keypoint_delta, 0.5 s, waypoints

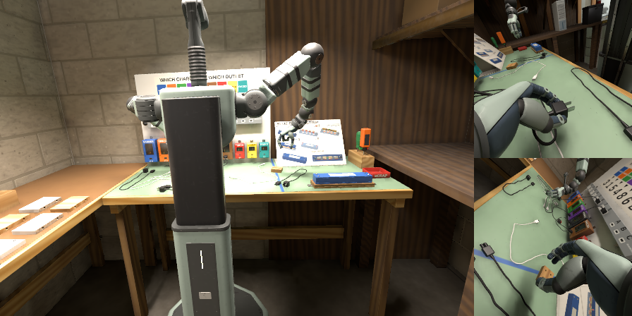R 245 273 1229, 0 100 0, -89 0 46, 38, tips 13 14 104, 20 65 105, 5 65 105, -8 34 55. L -294 375 1260, -4 80 -60, -100 0 8, 19, tips 12 -23 104, 20 -54 105, 6 -54 105, -8 -34 51. Base. Camera 447, -1 25 97, 100 5 0

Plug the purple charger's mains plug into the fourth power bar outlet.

R499499500504501497496501501t500501500i500500500m500500500r500500499 L435452504574496493544496514t502489497i499507498m499507498r500500497 B500500500
